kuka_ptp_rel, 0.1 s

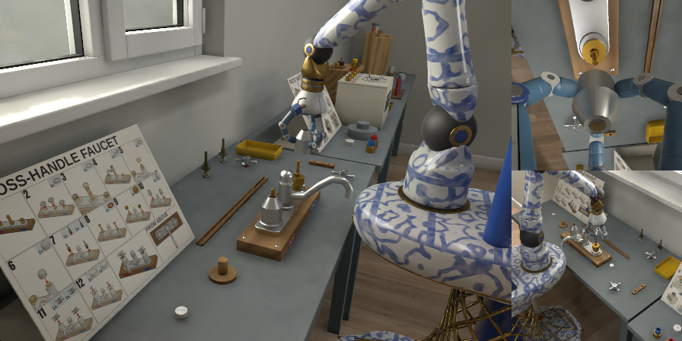R joints -27 10 -43 126 11 44 12, 404 -80 180, 6 0 -100, 81 -58 5, 43, tips 0 -30 134, 26 14 132, -26 14 133. Torso joints 477. Base. Camera 127 1008 556, 33 -86 -38, -93 -37 5

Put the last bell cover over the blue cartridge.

PTP_REL {A1 -0.12, A2 0.78, A3 0.56, A4 -0.08, A5 0.80, A6 0.05, A7 0.14}
GRIP(28.7)
